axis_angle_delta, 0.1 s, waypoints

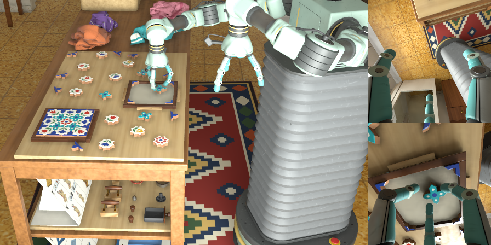R 563 -314 49, 0 0 -100, -49 87 0, 51, tips 0 -33 146, 29 17 146, -29 17 146. L 422 190 310, 0 0 -100, 0 -100 0, 142, tips 0 82 147, 71 -41 147, -71 -41 147. Base. Camera 932 1460 1018, -22 -81 -54, -97 26 1

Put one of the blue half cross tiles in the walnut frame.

right position: -0.7 -0.8 1.2; rotation: -0.03 0.99 -0.09 0.1; gripper: 5.0; thumb: 0.0 0.0 0.0; index: 0.0 0.0 0.0; middle: 0.0 0.0 0.0
left position: -0.1 0.0 0.1
base: 0.0 0.0 0.0
